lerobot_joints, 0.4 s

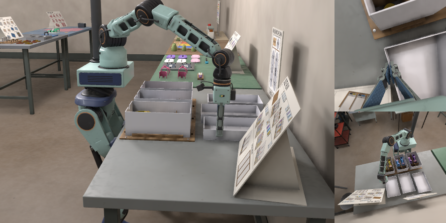R joints 54 65 30 63 -32 59 -22, 525 -403 30, -1 0 -100, 1 100 0, 1. Torso joints 375. Base. Camera 448 -1792 524, -8 95 -29, 100 9 0
{"j1.pos": 53.9, "j2.pos": 65.4, "j3.pos": 29.8, "j4.pos": 63.4, "j5.pos": -32.2, "j6.pos": 59.0, "j7.pos": -22.1, "grip.pos": 1, "t1.pos": 375.3, "forward.pos": 0.0, "left.pos": 0.0, "turn_left.pos": 0.0}

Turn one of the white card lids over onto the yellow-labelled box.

{"j1.pos": 54.9, "j2.pos": 60.3, "j3.pos": 31.2, "j4.pos": 63.5, "j5.pos": -29.6, "j6.pos": 63.9, "j7.pos": -23.6, "grip.pos": 0, "t1.pos": 375.4, "forward.pos": -0.1, "left.pos": -0.3, "turn_left.pos": 0.0}
